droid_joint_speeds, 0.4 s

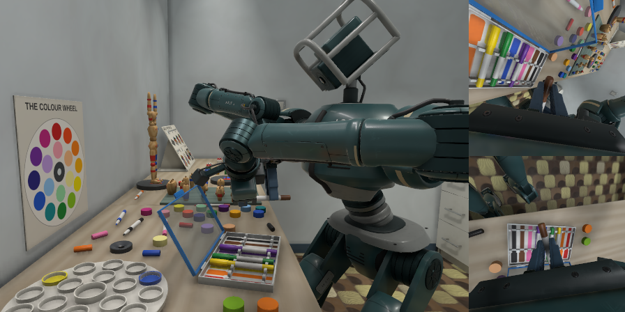R joints 114 23 -95 125 103 -65 -57, 303 26 148, 7 30 -95, 35 89 30, 11. L joints 97 37 -96 102 -42 65 30, 373 6 147, -39 -62 -68, -24 -65 72, 14. Torso joints 273. Base. Camera 720 593 331, -48 -87 -13, -87 48 1

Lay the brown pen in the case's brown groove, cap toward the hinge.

[0.01, -0.05, 0.02, 0.05, -0.01, 0.01, 0.10, 1.00, -0.02, -0.07, 0.01, -0.12, 0.01, 0.04, -0.03, 1.00, 0.000, 0.000, 0.000, 0.000]
